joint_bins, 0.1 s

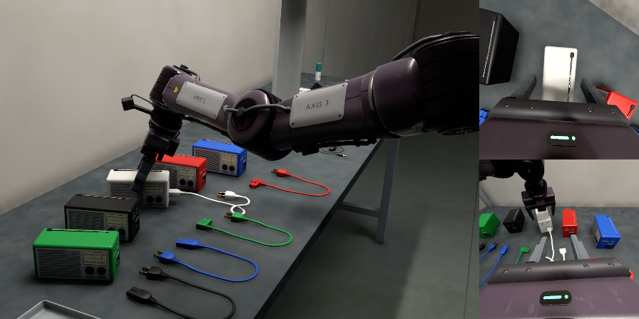R joints 75 3 -97 66 -6 -5 -100, 616 266 945, 44 83 -34, 88 -47 0, 46. L joints 61 31 -17 32 -43 -78 -76, 666 528 863, 9 40 -91, 97 -23 -1, 90. Torso joints 693. Camera -464 658 1319, 90 -28 -34, -28 -96 5

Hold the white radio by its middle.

128 128 128 128 128 128 128 106 129 127 124 122 134 134 124 209 128
